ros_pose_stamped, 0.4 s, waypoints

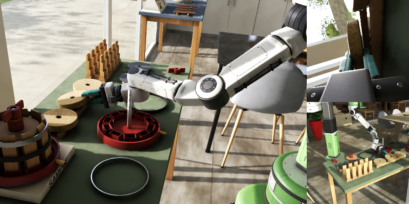R 897 -508 60, 80 -55 -24, -20 14 -97, 26. Base. Camera 1296 647 692, -47 -75 -47, -86 50 7
pose: {position: {x: 0.8966, y: -0.5080, z: 0.0600}, orientation: {x: -0.364, y: 0.700, z: -0.544, w: 0.286}}
gripper: {position: 0.0258}
base: {forward: 0.0000, left: 0.0000, turn_left: 0.000}

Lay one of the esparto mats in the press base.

pose: {position: {x: 0.8798, y: -0.4807, z: 0.1554}, orientation: {x: -0.399, y: 0.664, z: -0.541, w: 0.327}}
gripper: {position: 0.0000}
base: {forward: 0.0000, left: -0.0001, turn_left: 0.000}
